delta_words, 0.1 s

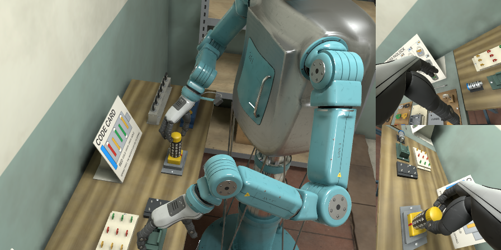R 5 907 1067, -1 100 1, -82 0 -57, 36, tips 16 21 125, 21 72 126, 4 71 126. L -6 803 584, 0 100 0, 97 0 24, 96, tips 15 12 123, 21 -106 124, 4 -106 125. Base. Camera 1833, 3 63 78, 100 -5 0

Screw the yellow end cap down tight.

R away 1 ccw 26 open 4t499499500i500502500m500504500 L right 0 B500500500
